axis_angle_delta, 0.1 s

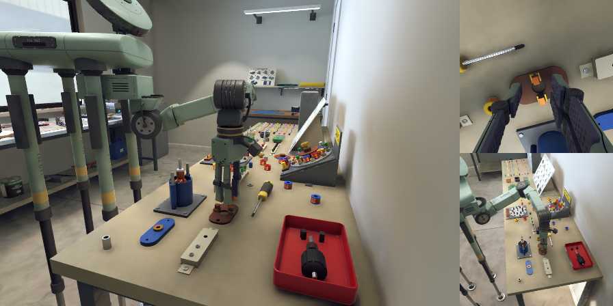R 529 -380 64, 0 0 -100, -62 -79 0, 39. Base. Camera 509 -975 331, 3 96 -26, 100 -3 1

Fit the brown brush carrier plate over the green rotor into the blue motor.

position: -0.4 0.1 0.2; rotation: 0.02 0.02 -1.00 17.5; gripper: 7.2
base: 0.0 0.0 0.0
